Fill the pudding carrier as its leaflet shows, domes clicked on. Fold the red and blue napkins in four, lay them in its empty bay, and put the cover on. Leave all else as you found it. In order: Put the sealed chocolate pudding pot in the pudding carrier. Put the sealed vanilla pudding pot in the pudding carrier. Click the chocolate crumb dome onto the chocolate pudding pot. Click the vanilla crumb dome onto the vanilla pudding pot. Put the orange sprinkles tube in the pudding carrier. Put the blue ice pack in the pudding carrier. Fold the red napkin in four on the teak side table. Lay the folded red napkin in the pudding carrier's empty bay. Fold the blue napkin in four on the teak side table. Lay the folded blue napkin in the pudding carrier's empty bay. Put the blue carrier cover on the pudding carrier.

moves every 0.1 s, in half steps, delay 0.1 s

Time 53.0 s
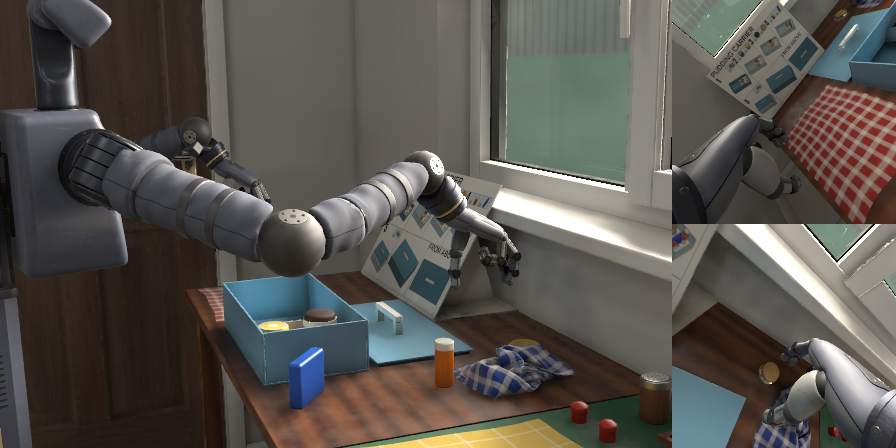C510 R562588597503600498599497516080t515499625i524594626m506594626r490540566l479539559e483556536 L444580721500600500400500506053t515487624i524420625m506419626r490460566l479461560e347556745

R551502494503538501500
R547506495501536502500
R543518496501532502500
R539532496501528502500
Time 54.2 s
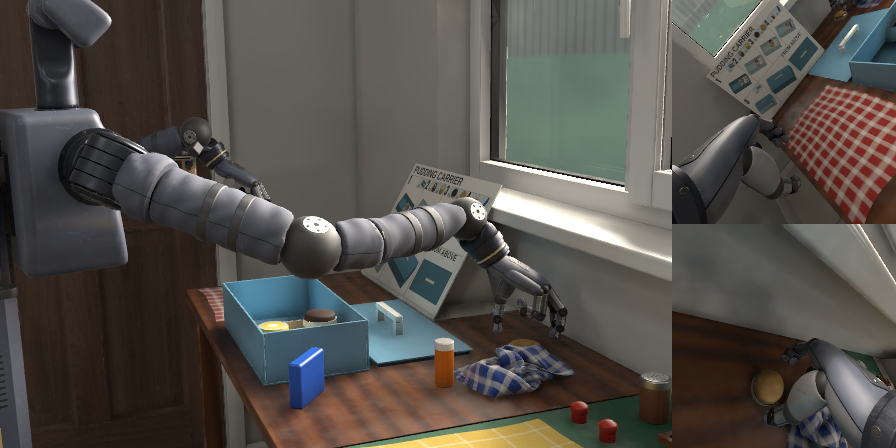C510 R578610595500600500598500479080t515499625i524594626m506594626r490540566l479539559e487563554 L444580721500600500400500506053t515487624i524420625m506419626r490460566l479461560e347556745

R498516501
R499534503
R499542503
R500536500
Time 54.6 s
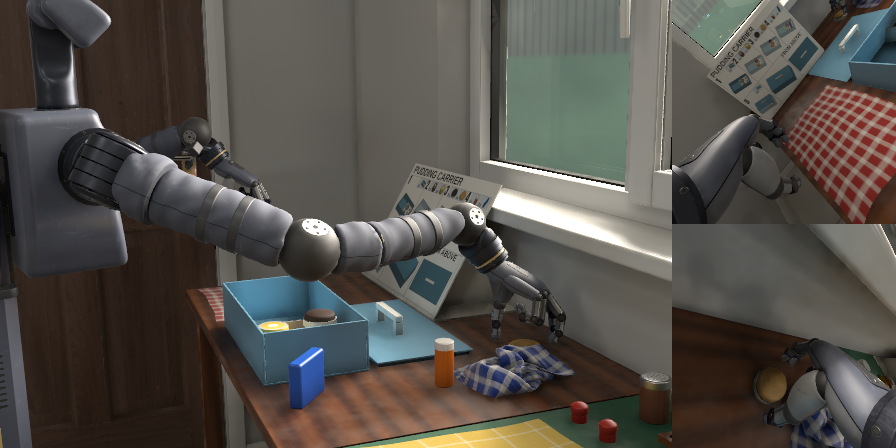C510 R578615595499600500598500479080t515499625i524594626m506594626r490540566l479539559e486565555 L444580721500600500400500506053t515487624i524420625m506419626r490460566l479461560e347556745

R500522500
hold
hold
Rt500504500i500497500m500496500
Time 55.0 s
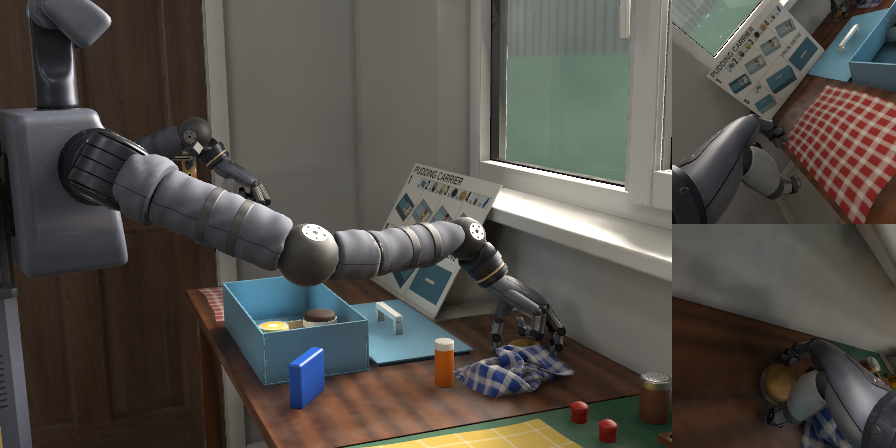C510 R578619595500600500598500479080t515499625i524594626m506594626r490540566l479539559e486566556 L444580721500600500400500506053t515487624i524420625m506419626r490460566l479461560e347556745

Ri500496500m500495500
Rt500504500
Rt499504500i500496500m500495500
Rt499504500i500496500m500495500
Rt500504500i500496500m500495500
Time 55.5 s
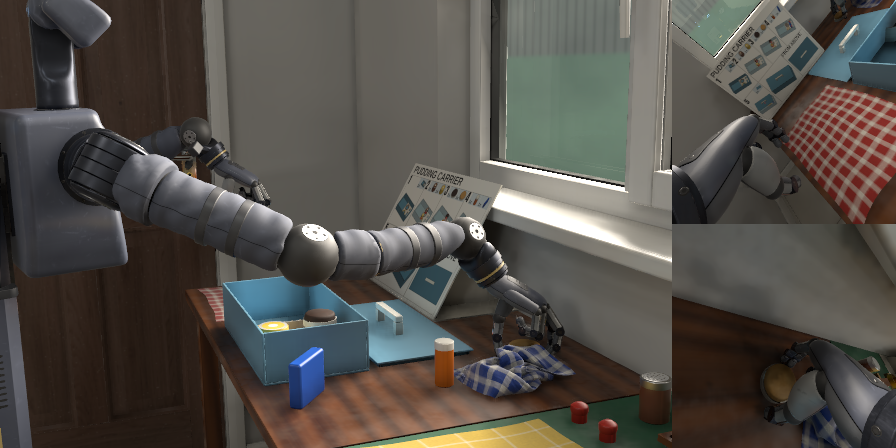C510 R578619595500600500598500479069t515505625i524589626m506587626r490540566l479539559e486566556 L444580721500600500400500506053t515487624i524420625m506419626r490460566l479461560e347556745

Rt500504500i500496500m500495500
Rt500504500i500496500m500495500
Rt500504500i500496500m500495500
Rt500504500i500496500m500495500
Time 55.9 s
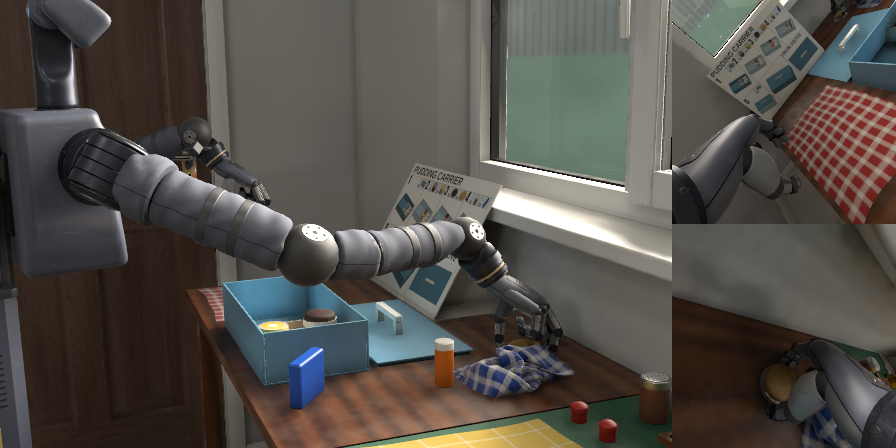C510 R578619595500600500598500479058t515509625i524584626m506581626r490540566l479539559e486566556 L444580721500600500400500506053t515487624i524420625m506419626r490460566l479461560e347556745

Rt500499500i500495500m500499500
Ri500495500
Rt500501500i500500499m500498500
Rt500508500i500499500m500496499l500500499
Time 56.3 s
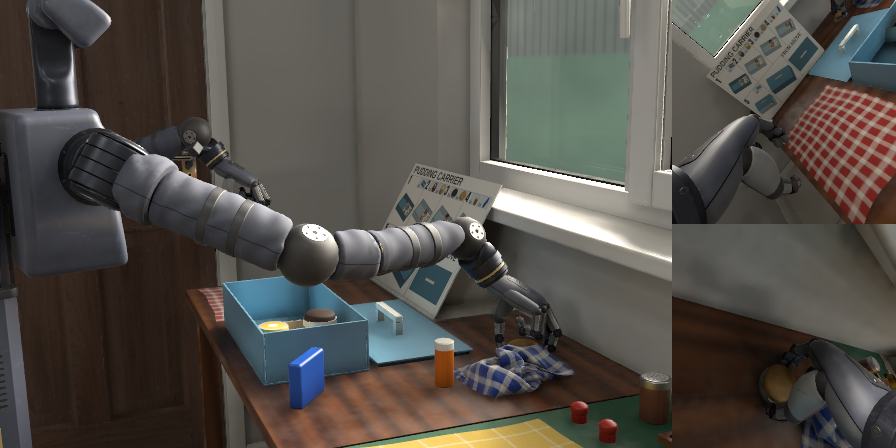C510 R578619595500600500598500479057t515508625i524580626m506580626r490540566l479539559e486566556 L444580721500600500400500506053t515487624i524420625m506419626r490460566l479461560e347556745

Rt501513499i499498499m500495498r500500497l500500497
Rt501513499i499495500m500494498
Rr500500497l501500497
Rt500512499i500493500m500492499r500500497l501501498
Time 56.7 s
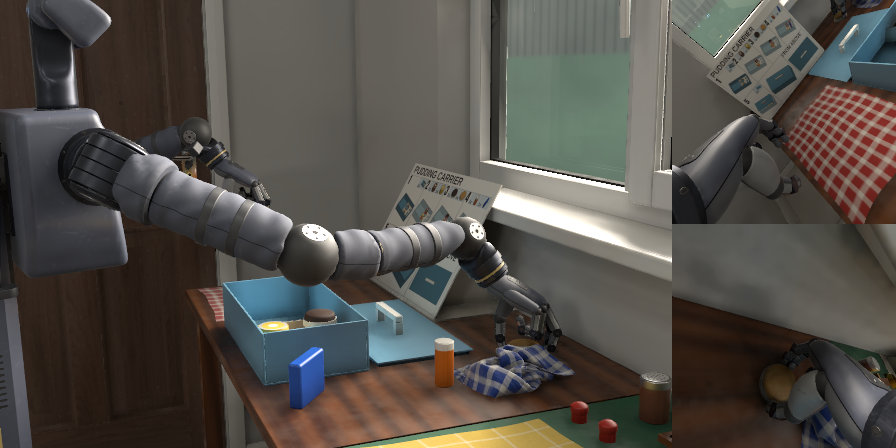C510 R578619595500600500598500479054t515511624i524581625m506579625r490540563l479539557e486566556 L444580721500600500400500506053t515487624i524420625m506419626r490460566l479461560e347556745

Rr500500497l501501498
Rr500500497l500500498
Ri499494499m500493499r500500497l500500498
R500496500
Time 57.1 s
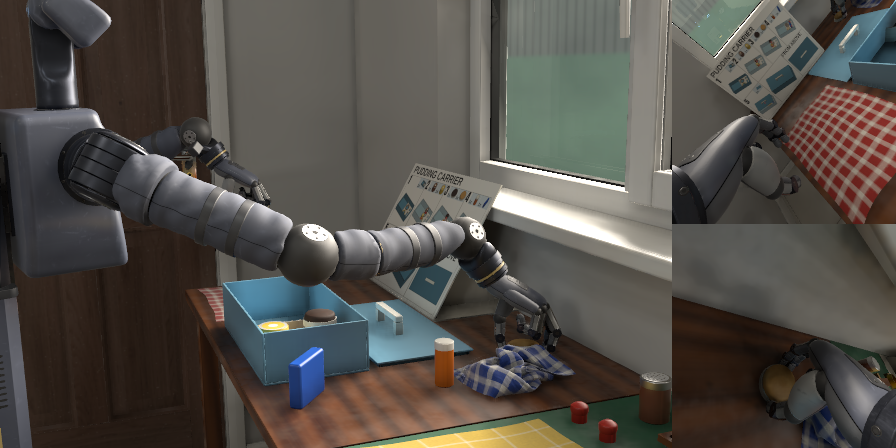C510 R578619595500600500598500479054t515511624i524580626m506578625r491540560l479540554e486566556 L444580721500600500400500506053t515487624i524420625m506419626r490460566l479461560e347556745

R500472500r500501498l500501498e503486491
R500442500e505474484
R499412498
R497394499500500500500r499501499l500501499
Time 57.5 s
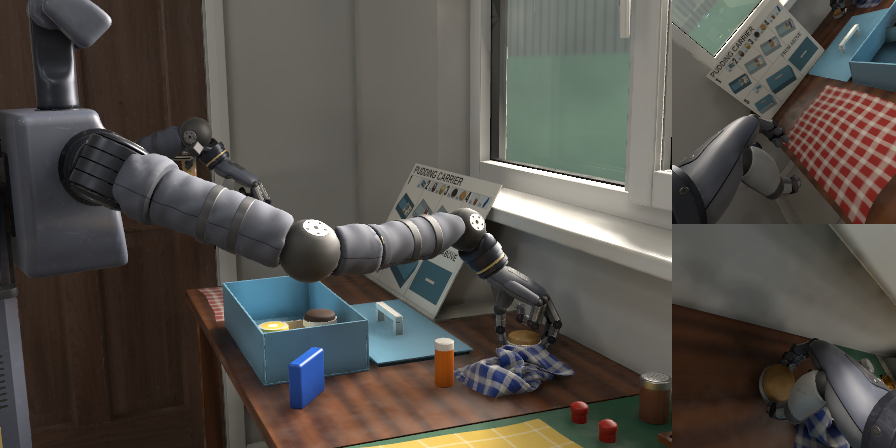C510 R578610595500600500598500479054t515511624i524580625m506578626r491540557l479541552e487561553 L444581721500600500400500506053t515487624i524420625m506419626r490460566l479461560e347556745

R496388501
R491394505500498500500
R475424515500486500500i500495500r500502499
R461460521500472500500
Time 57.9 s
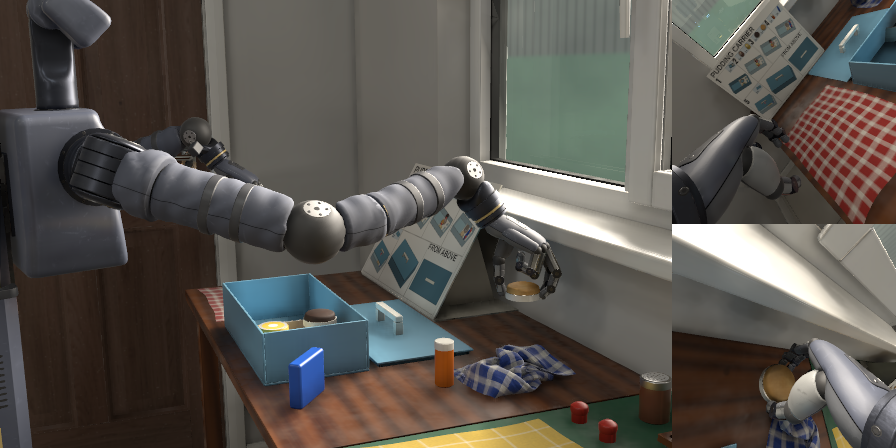C510 R576587596500600500598500481054t515511624i524580625m506578626r490541556l478542551e489555551 L444581721500600500400500506053t515487624i524420625m506419626r490460566l479461560e347556745

R449486525501464502500
R444496529501462502500e485502456
R441500530500462500500
R439500533500462500500
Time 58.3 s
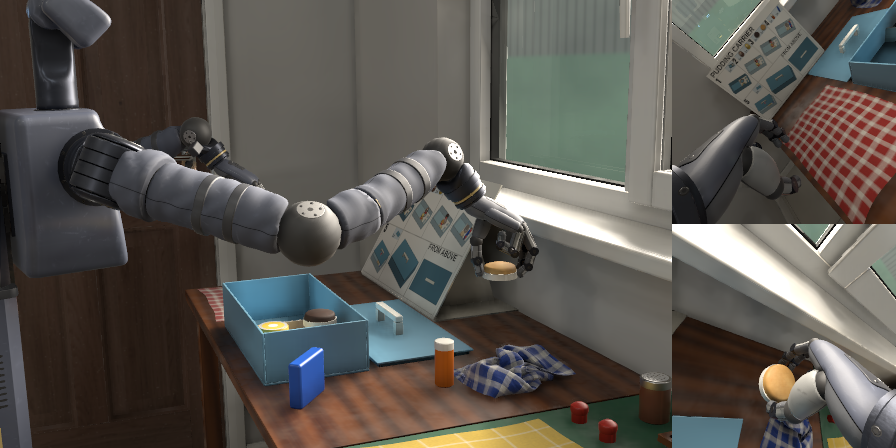C510 R565584602500600500600500507054t515511624i524580625m506578626r490543556l478542551e486555542 L444581721500600500400500506053t515487624i524420625m506419626r490460566l479461560e347556745

R439500533501462502500
R441500530501462502500
R441500530501462502500
R441500530501462502500
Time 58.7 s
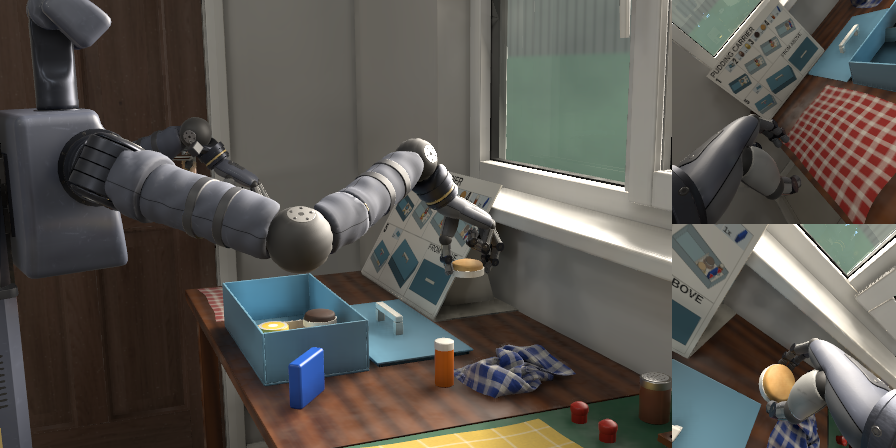C510 R552584608500600499594500535054t515511624i524580625m506578626r490543556l478542551e483556536 L444580721500600500400500506053t515487624i524420625m506419626r490460566l479461560e347556745

R441498532500462500500
R441498532500462500500
R441500532501462502500
R441500530501462502500
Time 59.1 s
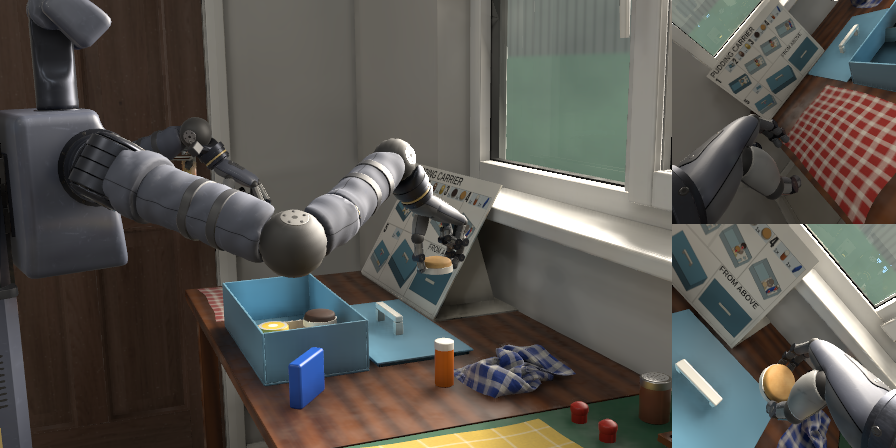C510 R539584616500600499580500560054t515511624i524580625m506578626r490543556l478542551e481557533 L444580721500600500400500506053t515487624i524420625m506419626r490460566l479461560e347556745

R441500530501462502500
R441500530501462502500
R441500532500462500500e499498498
R439500533500462500500
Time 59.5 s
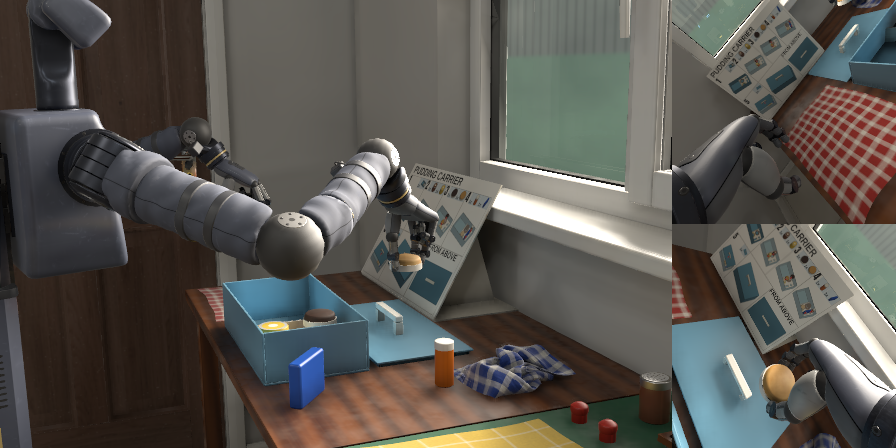C510 R526584622500600500560500580054t515511624i524580625m506578626r490543556l478542551e481557532 L444580721500600500400500506053t515487624i524420625m506419626r490460566l479461560e347556745

R441500532501462502500
R441500532501462502500
R441500530500462500500
R441500530500462500500
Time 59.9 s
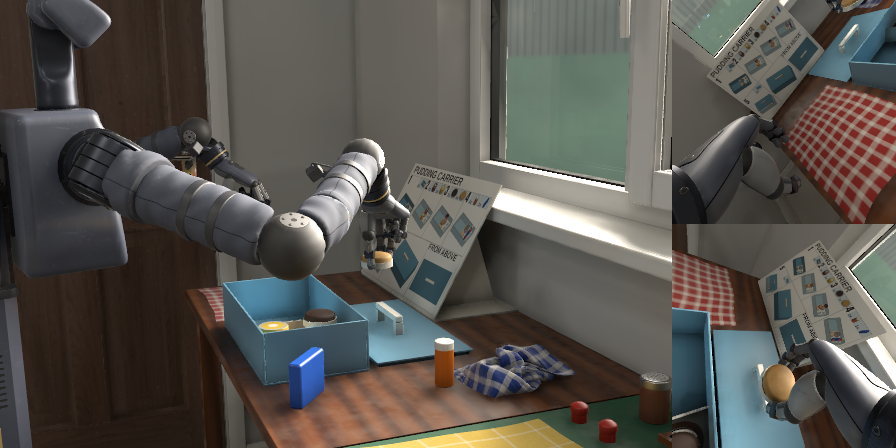C510 R513584629500600499534500594054t515511624i524580625m506578626r490543556l478542551e481558534 L444581721500600500400500506053t515487624i524420625m506419626r490460566l479461560e347556745

R439500533501462502500
R441500532501462502500
R441500532500462500500
R441498530500462500500
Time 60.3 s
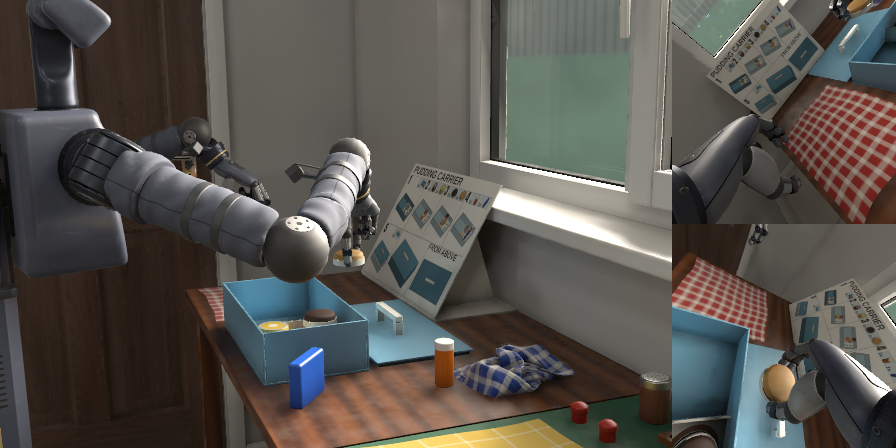C510 R500584636500600500506500600054t515511624i524580625m506578626r490543556l478542551e483560540 L444581721500600500400500506053t515487624i524420625m506419626r490460566l479461560e347556745

R439498531501462502500
R441500532501464502500
R441500532500464500500
R441500530500462500500
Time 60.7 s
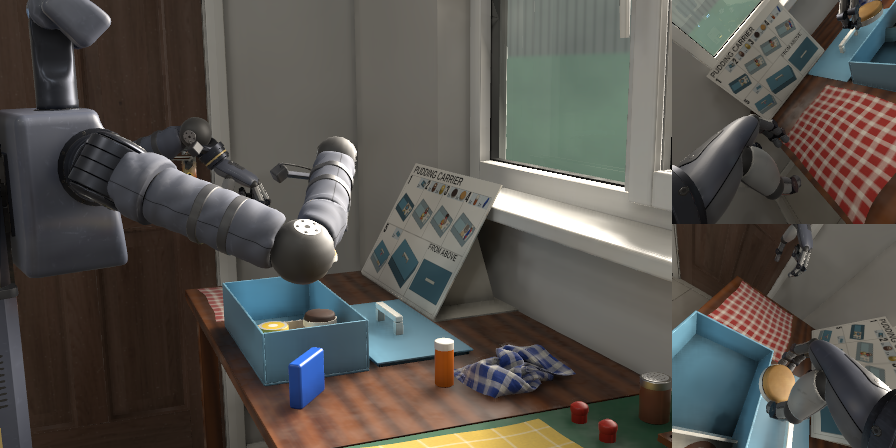C510 R487584643500600500478500598054t515511624i524580625m506578626r490543556l478542551e485563548 L444580721500600500400500506053t515487624i524420625m506419626r490460566l479461560e347556745

R441500530500462500500
R441500532500462500500
R439500533501462502500
R441498532501462502500
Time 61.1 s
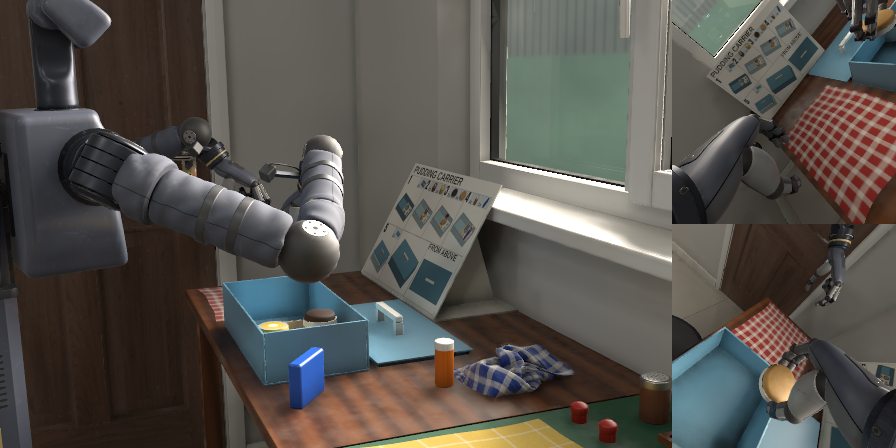C510 R474584650500600500451500587054t515511624i524580625m506578626r490543556l478542551e487565559 L444580721500600500400500506053t515487624i524420625m506419626r490460566l479461560e347556745

R441500530500462500500
R441500530500462500500e504500558
R441498530500462500500
R444498529500466500500
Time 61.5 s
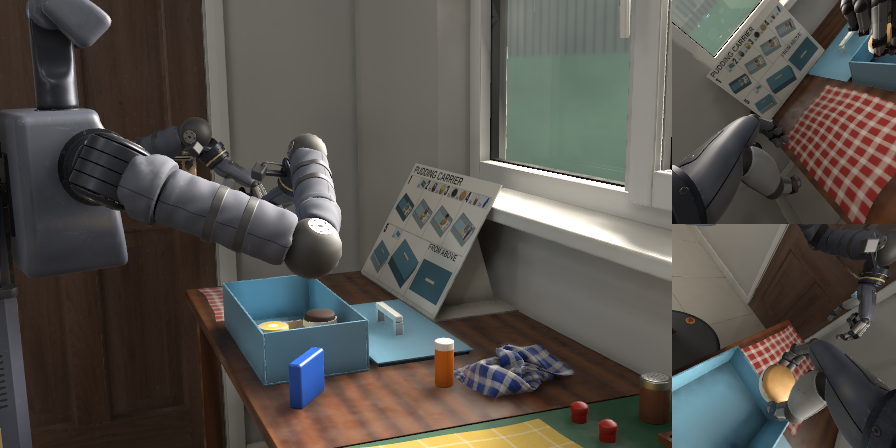C510 R461584657500600500428500570054t515511624i524580625m506578626r490543556l478542551e487565572 L444581721500600500400500506053t515487624i524420625m506419626r490460566l479461560e347556745

R464500518501478502500
hold
hold
hold
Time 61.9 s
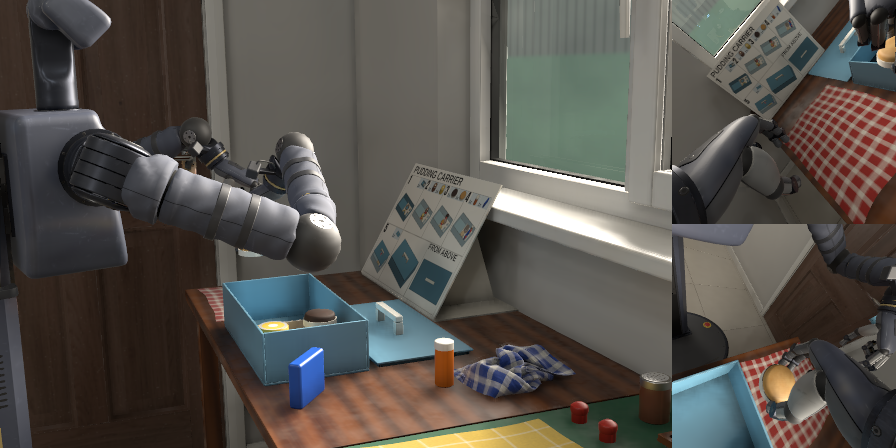C510 R455584660500600500419500559054t515511624i524580625m506578626r490543556l478542551e487566576 L444580721500600500400500506053t515487624i524420625m506419626r490460566l479461560e347556745

hold
hold
B500500497
B500500488
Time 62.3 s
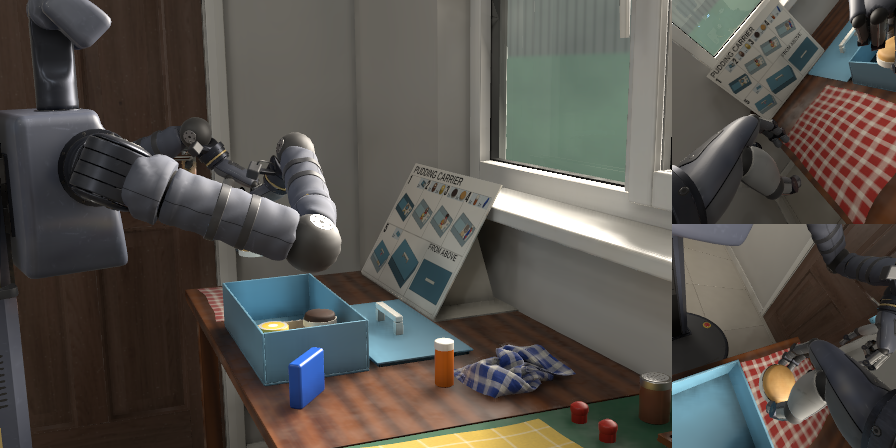C510 R455584660499600500420499560054t515511624i524580625m506578626r490543556l478542551e487566576 L444581721500600500400500506053t515487624i524420625m506419626r490460566l479461560e347556745

B500500474
L503500497 B500500460
B501500449
R503500497 B501500440
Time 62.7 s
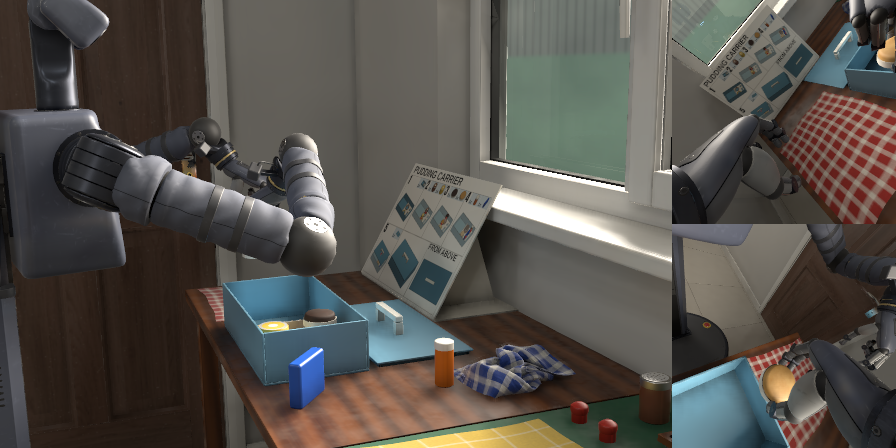C510 R459584652499600500425500566054t515511624i524580625m506578626r490543556l478542551e483566563 L454581714500600500401500515053t515487624i524420625m506419626r490460566l479461560e362556747

B501500432
B500500427
L501498497 B501500425
B501500425
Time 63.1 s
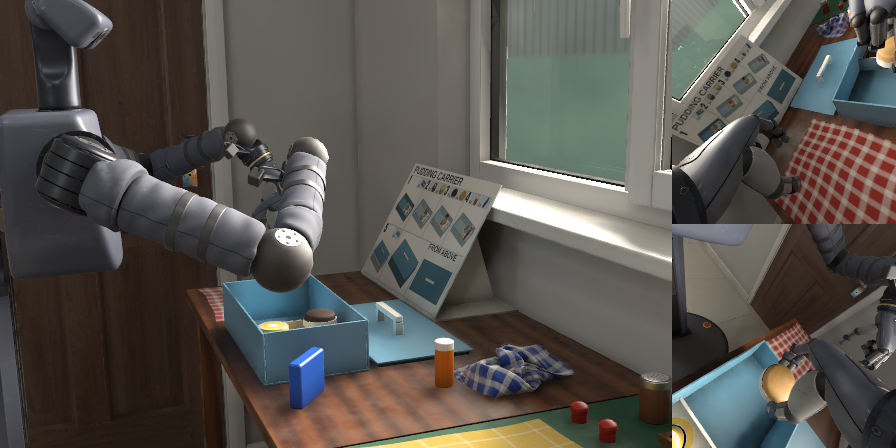C510 R467584632499600500441499580054t515511624i524580625m506578626r490543556l478542551e471566540 L474581694500600500406500535053t515487624i524420625m506419626r490460566l479461560e392556744

R500500500499500498500 B501500427
B500500432
B500500439
L496498501 B501500449
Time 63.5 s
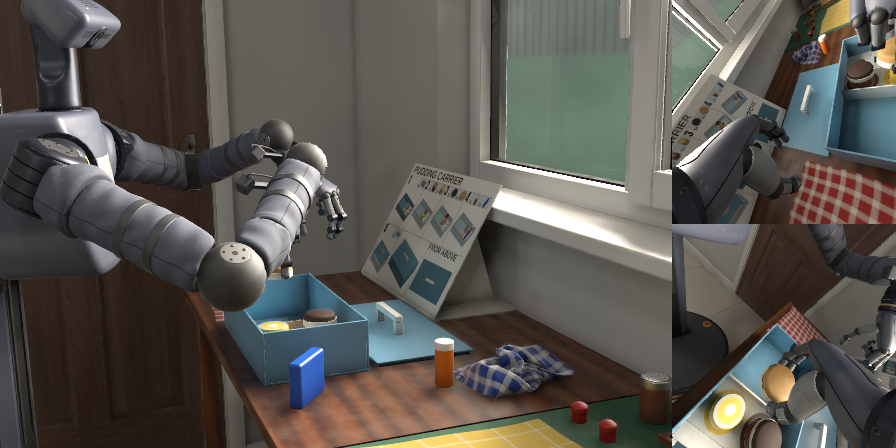C510 R470584610500600500459500591054t515511624i524580625m506578626r490543556l478542551e454566520 L490581669500600500416500554053t515487624i524420625m506419626r490460566l479461560e420556736

B501500460
B500500473
R499500503 B500500486
R497498505 L497500505
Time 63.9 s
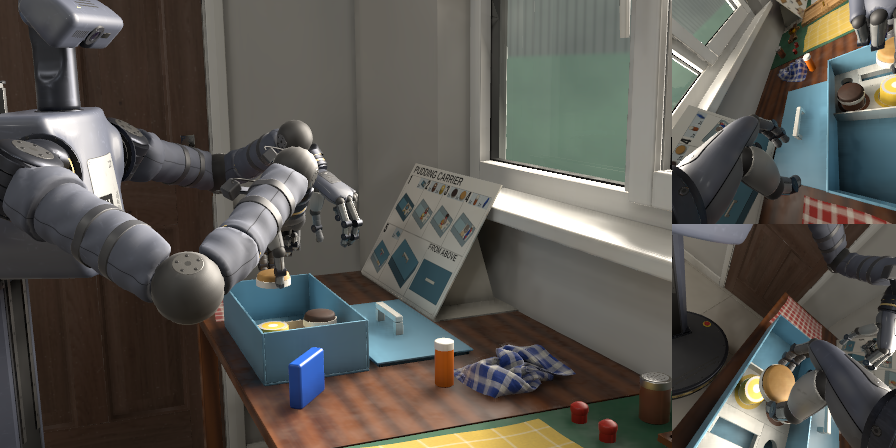C510 R469584599500600500469500595054t515511624i524580625m506578626r490543556l478542551e446566512 L496580655500600500422500563053t515487624i524420625m506419626r490460566l479461560e431556731

hold
hold
hold
hold
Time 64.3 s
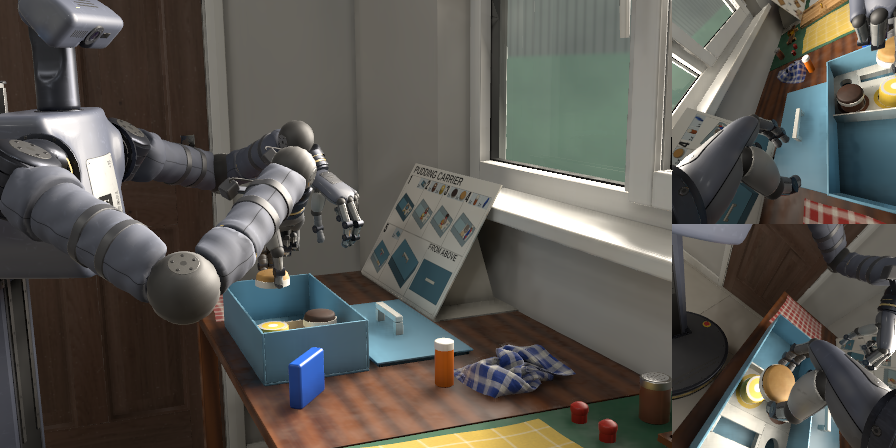C510 R469584599500600500469500595054t515511624i524580625m506578626r490543556l478542551e447566513 L496581655500600500422500563053t515487624i524420625m506419626r490460566l479461560e431556732

R499522503
R496544506
R496560506
R497566505499500498500
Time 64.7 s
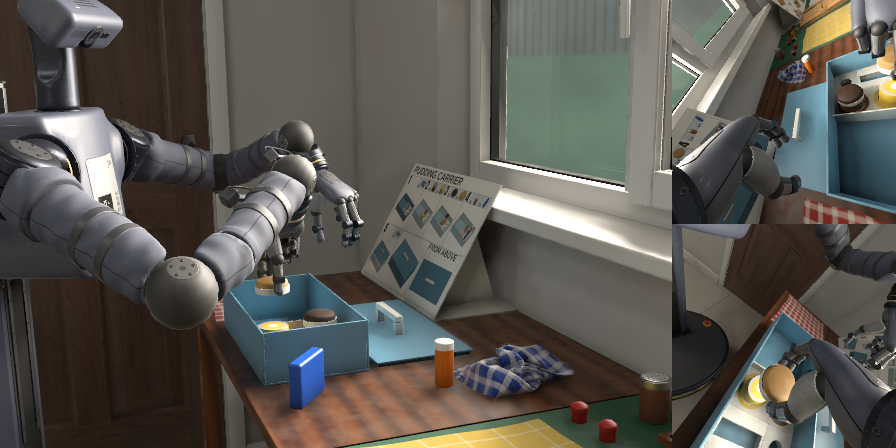C510 R469590600500600500469500595054t515511624i524580625m506578626r490543556l478542551e445570513 L496581655500600500422500563053t515487624i524420625m506419626r490460566l479461560e431556732

R499558503
R498546501
R500536500
R499528498
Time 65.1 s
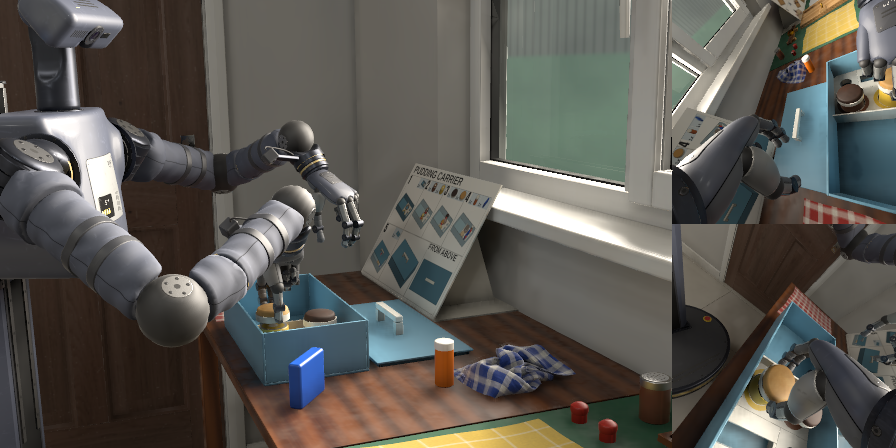C510 R469602601501600499469501595054t515511624i524580625m506578626r490543556l478542551e442575513 L496581655500600500422500563053t515487624i524420625m506419626r490460566l479461560e431556732

R499516498
R500504500
hold
hold
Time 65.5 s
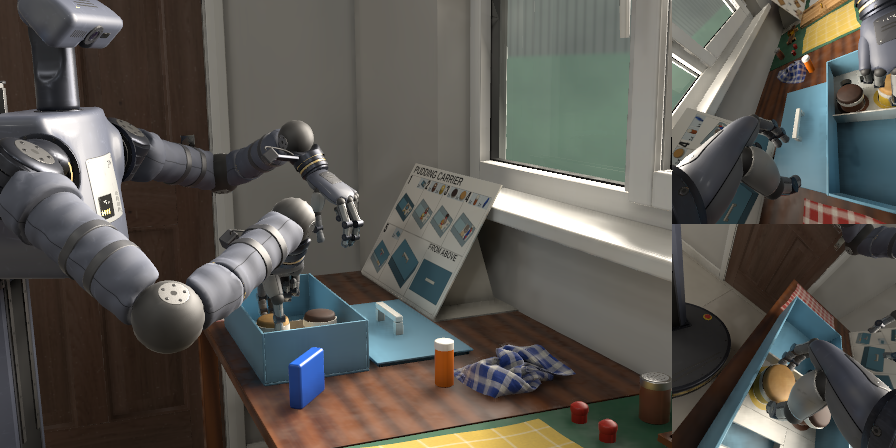C510 R469605601501600499469501595056t515509625i524581626m506579626r490543556l478542551e441575512 L496581655500600500422500563053t515487624i524420625m506419626r490460566l479461560e431556732

Rt500509500i499496500m500495499
Rt500503500i500499500m500498500
Rt500499500i500501500m500501500
Rt500498500i500502500m500502500
Rt500497500i500503500m500503500
Rt500496500i500505500m500504500
Rt500498500m500506500r500499501l500499501
Rt500500499r500497503
R500496500t500501500r500498506l500498505
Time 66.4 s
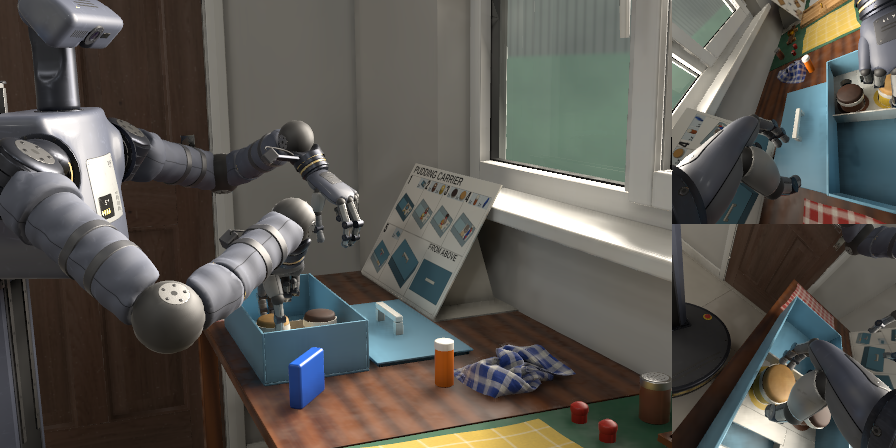C510 R469605601501600499469501595065t515506625i524586626m506585626r490542556l478541551e441575512 L496581655500600500422500563053t515487624i524420625m506419626r490460566l479461560e431556732

R500476500t500501500l500499504
R501458496r500500503l501498504
R506460475r500500502l501499503
R514476453501500502500r500500502
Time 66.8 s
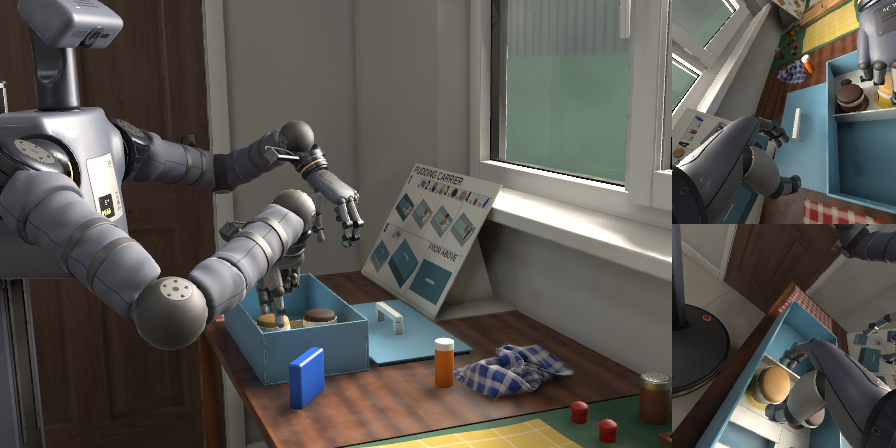C510 R469599600501600500469501595064t515507624i524586626m506587626r490540562l478539556e442572511 L496581655500600500422500563053t515487624i524420625m506419626r490460566l479461560e431556732

R516496453r500500502
R511514465r500500502l500500502
R504522482r500500502
R501522496
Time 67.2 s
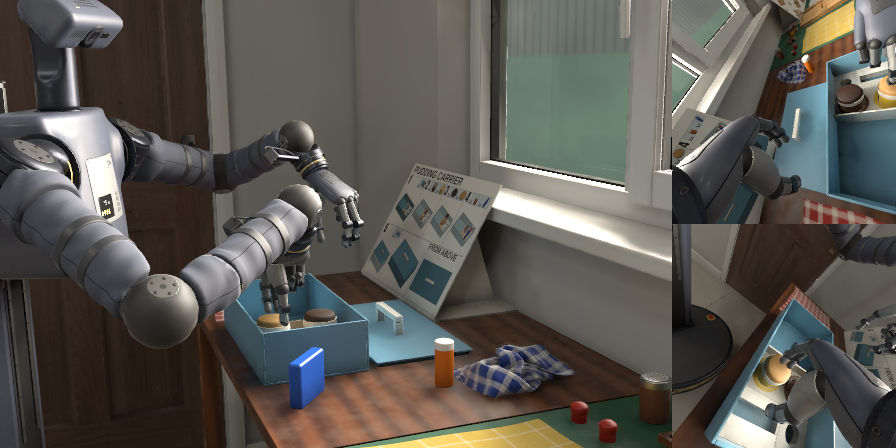C510 R472599591500600500469500595065t515507624i524586626m506587625r490540565l479538559e439572507 L496580655500600500422500563053t515487624i524420625m506419626r490460566l479461560e431556732

R499530498m500499500
R501538497
R501536496
R501534496i499500500
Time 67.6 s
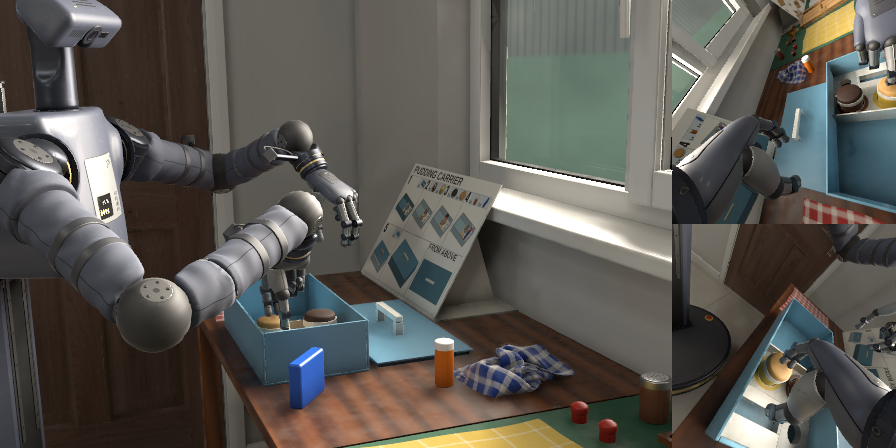C510 R471600591500600504469497595064t515507624i524586625m506587624r490540566l478539560e438573506 L495580655500600500422500563053t515487624i524420625m506419626r490460566l479461560e431556732

Rm500499501
Ri499500501
R501528496t500497500i499504501m500503502
R501508497i499505501
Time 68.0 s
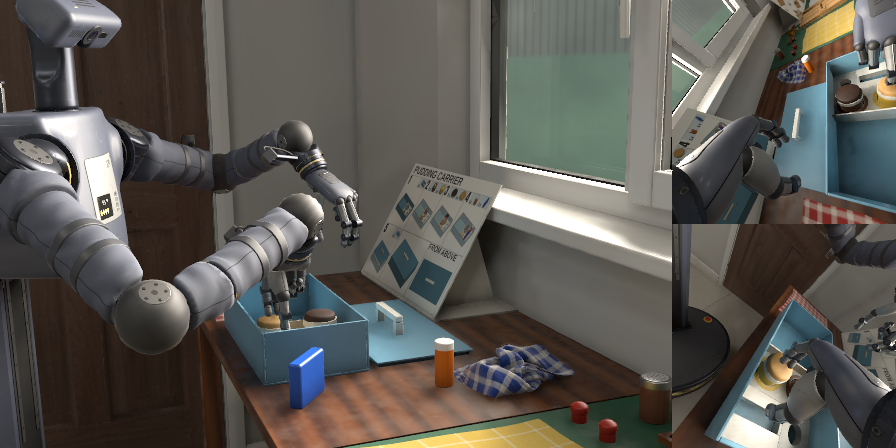C510 R471600591500600504469496595065t515507624i524587625m506587624r490540566l478539560e438573506 L495580655500600500422500563053t515487624i524420625m506419626r490460566l479461560e431556732

R499488503491500497500t500497500i499505501m500504502
R491482522496500487500
R482486540503500476500i500499500
R480504540504500475500m500499499
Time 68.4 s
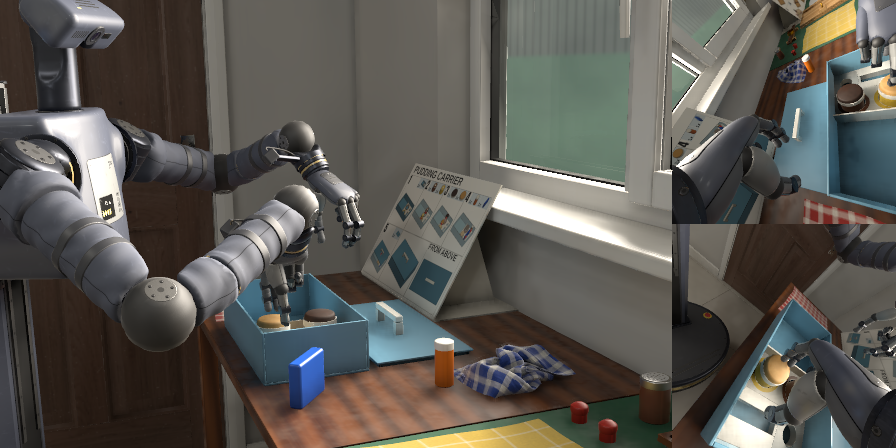C510 R470598595508600503469500595072t515504624i523591626m506591626r490540566l478539560e439573507 L496581655500600500422500563053t515487624i524420625m506419626r490460566l479461560e431556732

R485522530504500482500
R494536515
R497540505501500497500
R500526500
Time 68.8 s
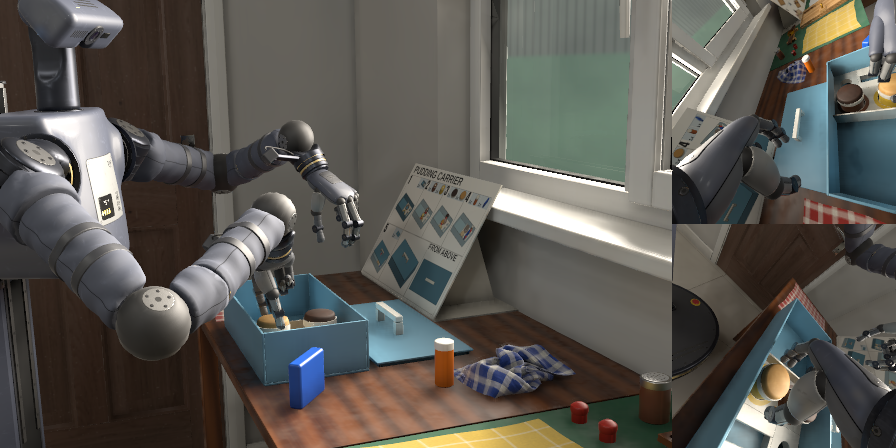C510 R469604599517598505469500595071t515504624i523590626m506590625r490540566l478539560e436577508 L496581655500600500422500563053t515487624i524420625m506419626r490460566l479461560e431556732

hold
R500502500
Rt500504500i501497500m500496500
R500500500t500505500i501496500m500495500
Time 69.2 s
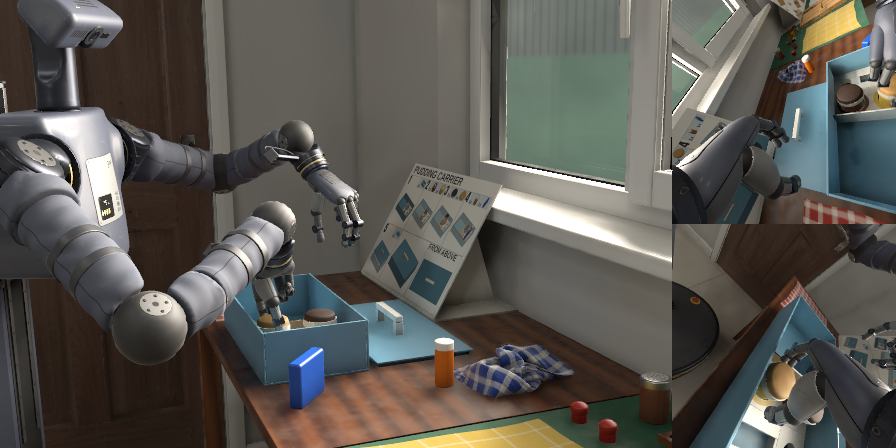C510 R469606599517598505469500595070t515504624i523589626m506589625r490540566l478539560e436577507 L496580655500600500422500563053t515487624i524420625m506419626r490460566l479461560e431556732

Rt500505500i500496500m500495500
Rt500505500i500496500m500495500
Rt500504500i500496500m500495500
Rt500504500i500496500m500495500
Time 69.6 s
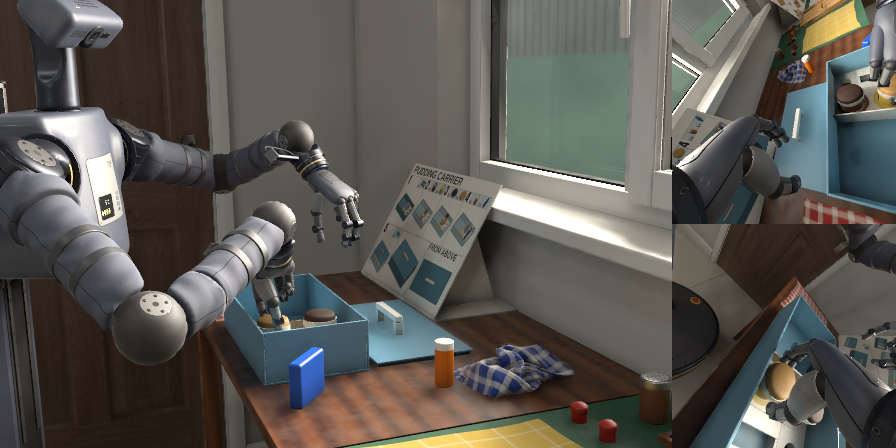C510 R469605599517598505469500595058t515511624i524584626m506583625r490540566l478539560e436577507 L496581655500600500422500563053t515487624i524420625m506419626r490460566l479461560e431556732

Rt500504500i500496500m500501500
Rt500499500i500500499m500499500
Rt500504500i500498500m500497499
Rt500509499i499496500m500494499r500500498l501501498
R500498500t500512499i499494500m500494499r500500497
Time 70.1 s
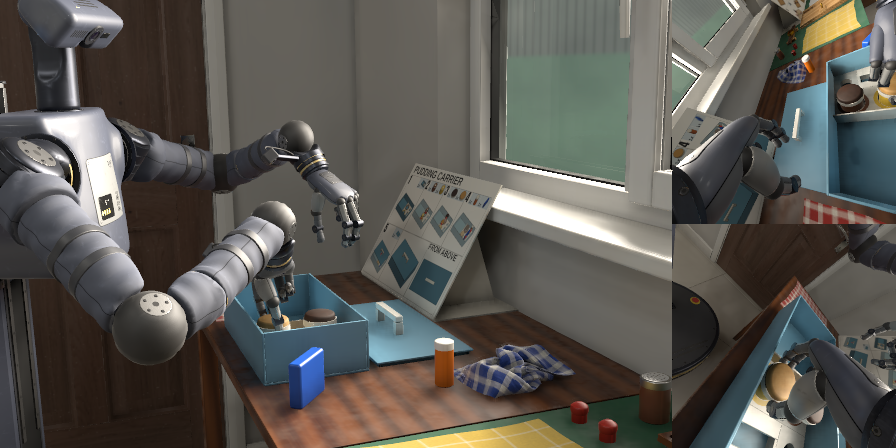C510 R469605599517598505469500595056t515512624i524583625m506582625r490540566l479539560e436577507 L496581655500600500422500563053t515487624i524420625m506419626r490460566l479461560e431556732

R500492500m500494499r500500497l501501497
R500482500t501511499i500493500m500493499r500500497
R500476500r500500497l500500498
R500478500r500500497l500500498
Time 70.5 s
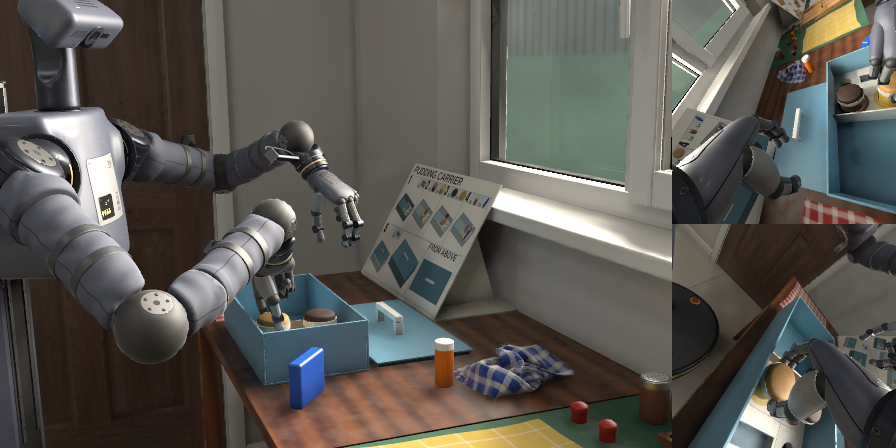C510 R469603599517598505469500595054t515513624i524582626m506581625r490540562l479540556e437576508 L496581655500600500422500563053t515487624i524420625m506419626r490460566l479461560e431556732

R497486499t500512499i499494499r500500497l500500498
hold
Rr500501497l500501498
hold
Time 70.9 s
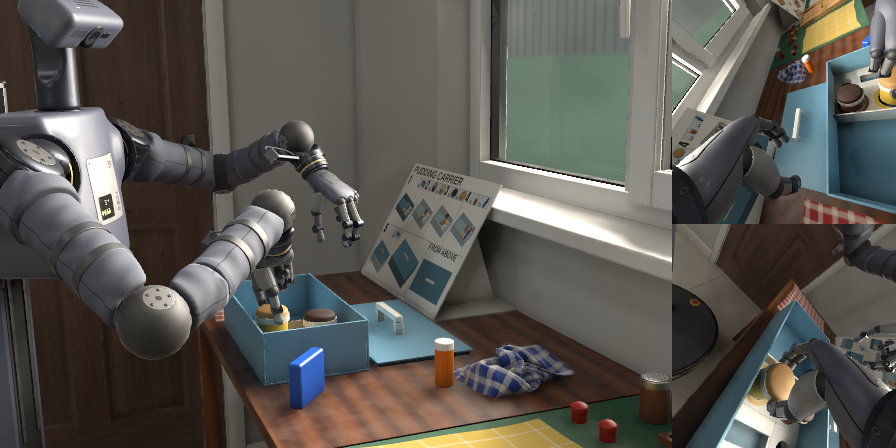C510 R468601599517598505469500595053t515513624i524582625m506581625r490540558l479540553e437575507 L496581655500600500422500563053t515487624i524420625m506419626r490460566l479461560e431556732

hold
R500508500r499501499l500501498
R500518500
R500522500
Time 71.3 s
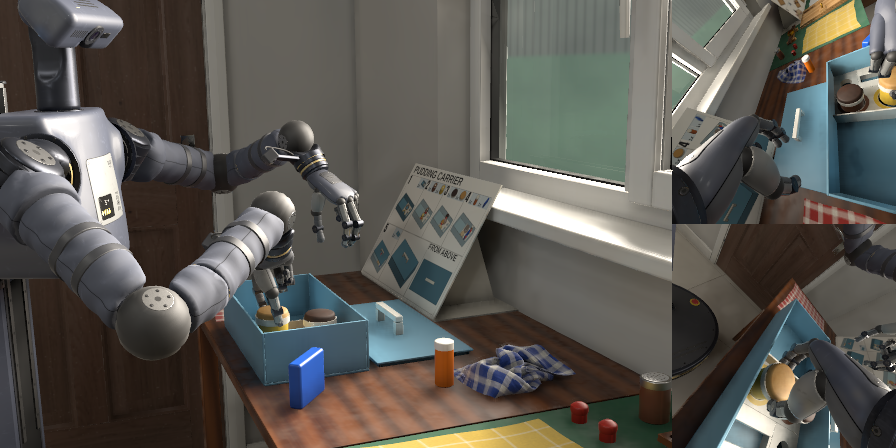C510 R469603599517598505469500595053t515513624i524582625m506581625r490542556l478541551e437576507 L496581655500600500422500563053t515487624i524420625m506419626r490460566l479461560e431556732

R500520500t500509499i500496500m500495499r500501500
R500512500t500503500i500499500m500498500
Rt500499500i500501500m500501500r500499500l500500501
Rt500498500i500502500m500502500r500499500
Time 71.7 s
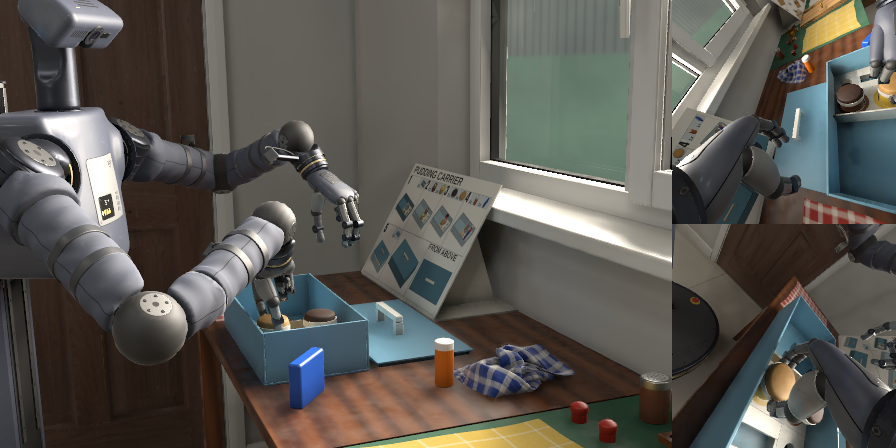C510 R469605599517598505469500595055t515512625i524583625m506582625r490542556l478542551e436577507 L496580655500600500422500563053t515487624i524420625m506419626r490460566l479461560e431556732

Rt500497500i500503500m500503500
Rt500496500i500504500m500504500
Rt500496500r500500503l501498503
Rm500502500r500499504l500499503
